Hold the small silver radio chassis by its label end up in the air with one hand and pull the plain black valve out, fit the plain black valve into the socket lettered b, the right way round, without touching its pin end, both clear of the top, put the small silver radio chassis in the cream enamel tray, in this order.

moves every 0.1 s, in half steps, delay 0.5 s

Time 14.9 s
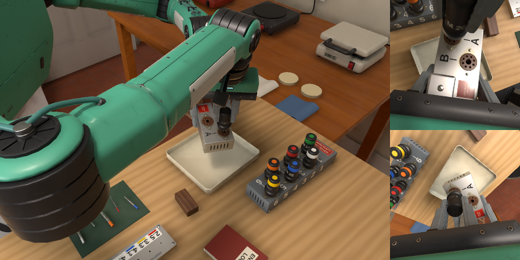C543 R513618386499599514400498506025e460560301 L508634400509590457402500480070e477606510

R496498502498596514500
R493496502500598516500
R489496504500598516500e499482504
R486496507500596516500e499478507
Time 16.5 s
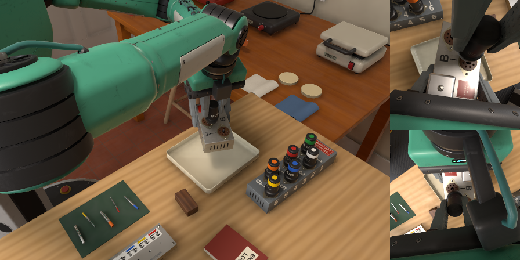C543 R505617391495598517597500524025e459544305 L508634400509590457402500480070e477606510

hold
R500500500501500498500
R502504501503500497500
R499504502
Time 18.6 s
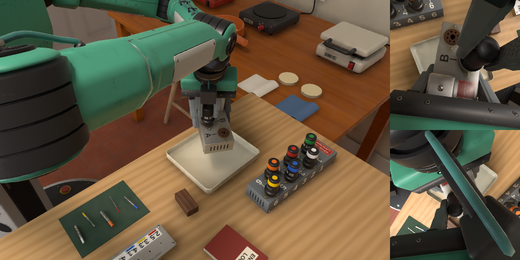C543 R504621394500598521600501494025e458543304 L508635400509591459402500480070e477606510

R499512504500500503500
R495512503503504484500
R495510503503502497500
R497510503498496514500
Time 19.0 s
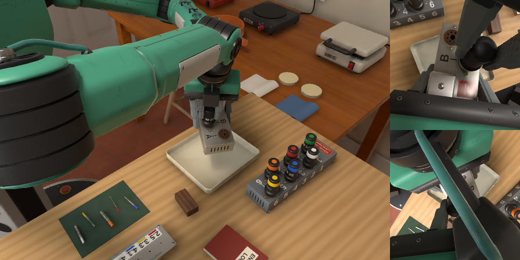C543 R504622394499598521600502494025e458544304 L508636400509591459402500481070e477606510

R499512504500500503500
R493512505503504484500
R493510502501502496500e502500504
R496510505498496514500e516514524
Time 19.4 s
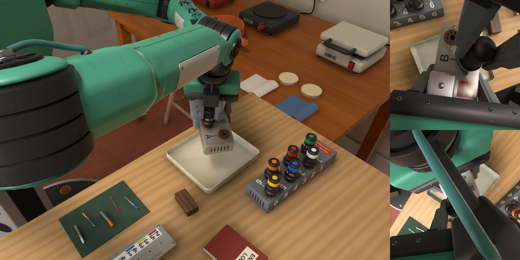C543 R504623394499598522600502494025e458545304 L508636400509591459402501480070e477606510

R499512504500500503500
R495512503503504487500
R495510503500500497500
R498510506497496513500
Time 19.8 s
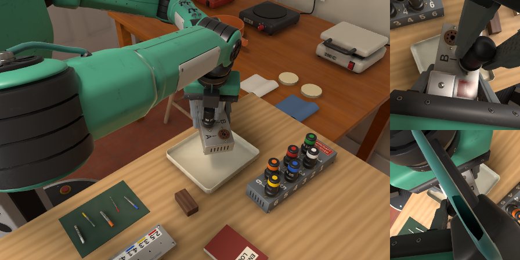C543 R504623394499597522600503494025e458545304 L508636400509591458402501480070e477606510

R498512506500500503500
R493512505504504485500
R493510502501502496500
R496510505498498514500
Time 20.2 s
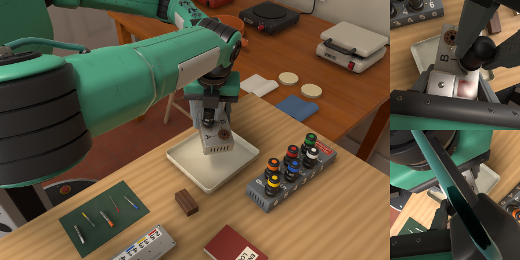C543 R504623394498597523600503494025e458544304 L508636400509591459402501480070e477606510

R498512506500500503500
R493512505503504484500
R495510503500500497500
R498510506498496514500
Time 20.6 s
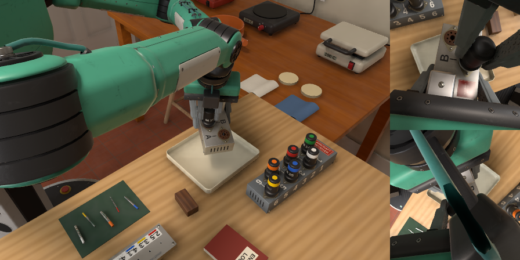C543 R504623394498597523600503494025e458544304 L508636401509591459402501480070e477606510

R498514506500500503500
R493512505504504485500
R493510502503500497500
R496510505498496514500
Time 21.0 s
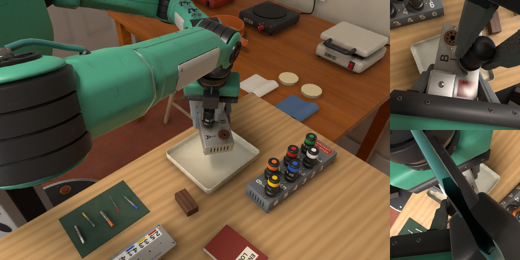C543 R504623394499597523600503493025e458544304 L508636400509590458402501481070e477606510

R498514506500500503500
R495512506502504486500
R493510505500502497500
R496510505498496514500
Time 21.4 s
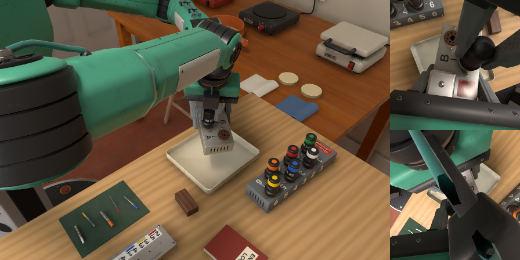C543 R504623394498597524600503494025e458545303 L508636401509591459402501480070e477606510

R498512506500500503500e507506511
R493514505503504484500
R493510505501500496500
R496510505498496514500
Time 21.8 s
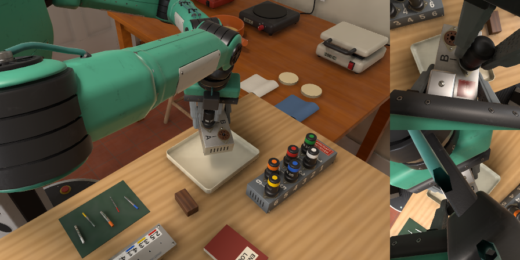C543 R504624394498597524600503494025e458545304 L508636400509591459402501480070e477606510

R498512506500500503500
R493514505503506484500
R492510504502504491500
R495506503499498504500
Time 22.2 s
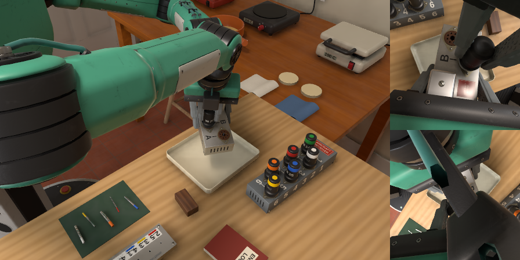C543 R504624394498597524600503494025e458544304 L508636401509590458402501480070e477606510

R499496502496498507500
R500486500495500503500
R497490500
R496500502
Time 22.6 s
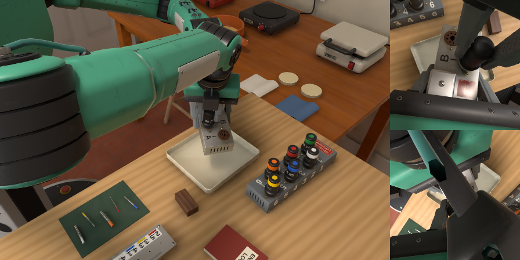C543 R504624394499597525600503493025e458544304 L508636401509590458402501481070e477606510

hold
hold
R499502502500500500500
hold
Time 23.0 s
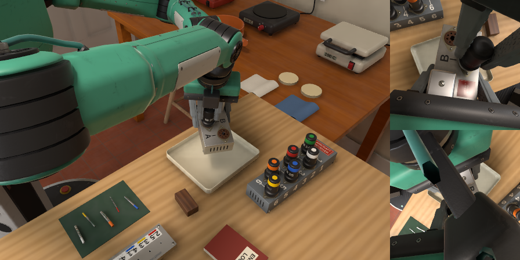C543 R504622393496597522600506494025e458543305 L508634400509590457402500480070e477606510

R496502502
R493512505501502493500
R494522508502502488500
R496522507499498502500
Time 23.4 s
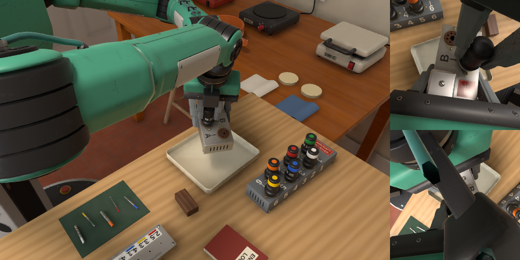C543 R504622393496597522600506494025e458543305 L508634400509590457402500480070e477606510

R500520506496496515500
R498518506499500502500
R493516505503504484500
R492512504500500497500
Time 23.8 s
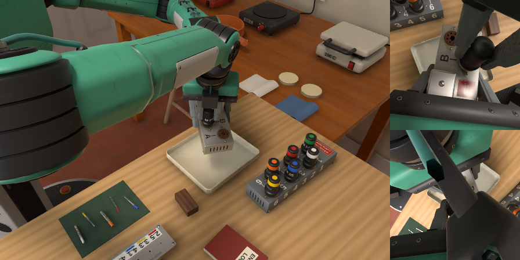C543 R504623394498597523600503494025e458543305 L508635400510590458402501481070e477606511

R496512505497496513500
R499516507499500502500
R495516506503504484500e495492496
R493512505501500496500e505502507
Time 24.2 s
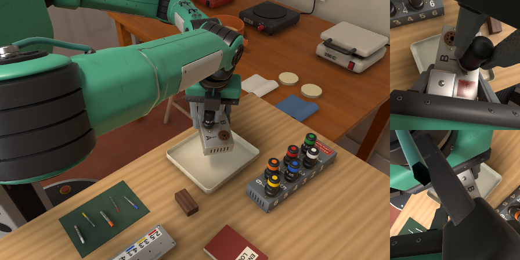C543 R505625394497597523600505494025e459545306 L508636401509591459402501480070e477606510

R495512506498496514500e518520523
R498516506500500503500
R495516506503504484500
R493512505500500497500
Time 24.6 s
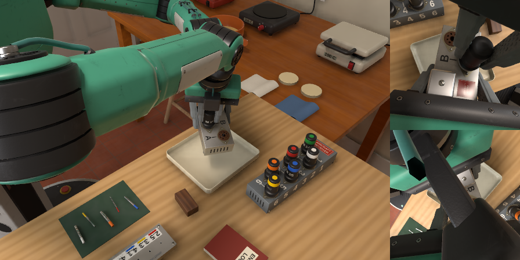C543 R505625394497597523600505494025e459545306 L508636401509591459402501480070e477606510

R496512507497496513500
R498514506499500502500
R493514505503504484500
R493512505503502497500
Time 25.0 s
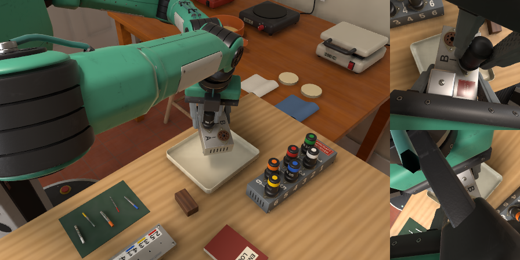C543 R505625394496597523600505494025e459544306 L508636401509591459402501480070e477606510

R498512506498496514500
R499514507499500502500
R495514506503504484500
R493512505501500496500
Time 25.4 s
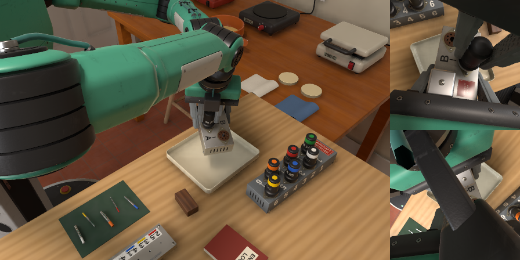C543 R504625394496597523600505494025e459544306 L508636401509591459402501480070e477606510

R495512506497496513500
R498514506499500502500
R495514506504504485500
R493512505503502497500
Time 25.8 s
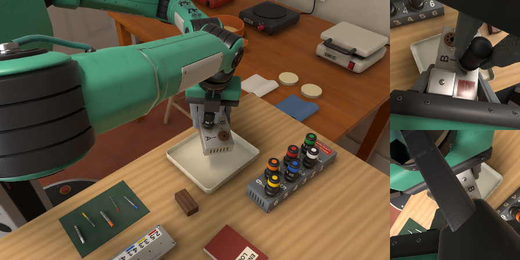C543 R505626394496597523600505494025e459544306 L508636401509591459402501480070e477606510

R498512506497498513500
R498514506499500502500
R495514506503504484500
R493510505501500496500
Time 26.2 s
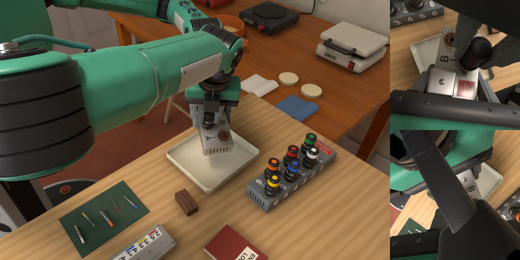C543 R504626394496597523600505494025e459544306 L508636401509591459402501480070e477606510

R496510507498496514500
R499514507500500503500
R495514506504504483500e494490495
R493510505501502496500e502500504
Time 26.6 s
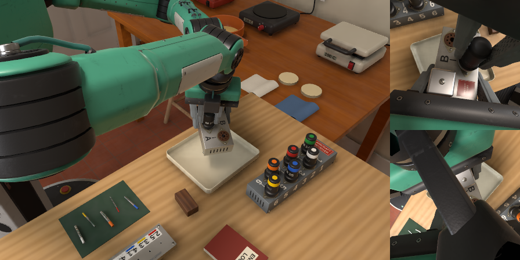C543 R504626394496597524600505494025e459545306 L508636401509591459402501480070e477606510

R495510506498496514500e518520523
R499514507500500503500e509512511
R495514506503504484500
R493510505501502496500
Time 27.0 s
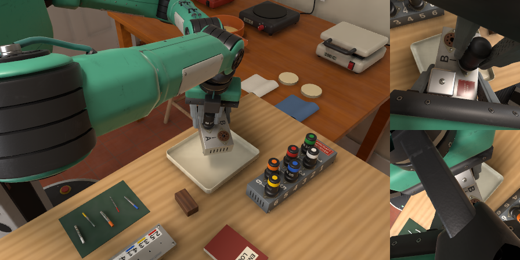C543 R505626394496597524600506494025e459545306 L508636401509591459402501480070e477606510

R498510506500496513500
R498514506500500503500
R495514506503506484500
R490510505502502488500
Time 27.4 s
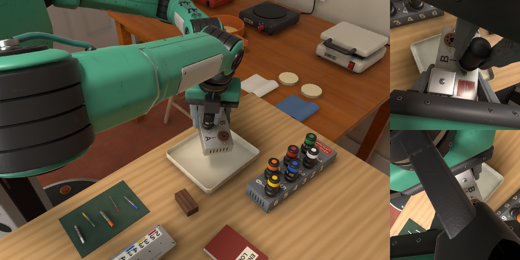C543 R504627394496597524600505494025e459544306 L508636401509591459402501480070e477606510

R493506505500498503500
R499496502496498507500
R500488500495500503500
R499492502
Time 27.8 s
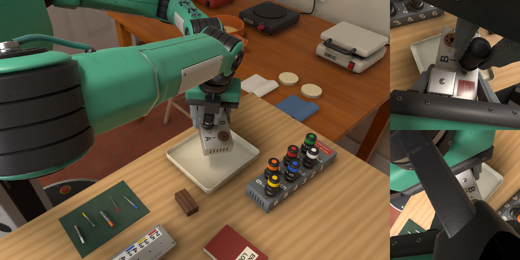C543 R504627394496597524600505494025e459544306 L508636401509591459402501480070e477606510

R496500505
hold
hold
hold
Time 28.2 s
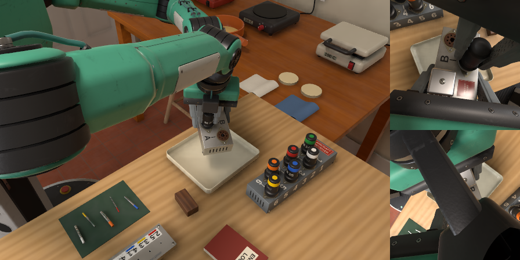C543 R504625394495597523600506495025e459543306 L508635400509590458402500480070e477606510

R496510505502502494500
R494518508503502490500
R496518507502500501500
R499514507498496514500
R498514506500500503500
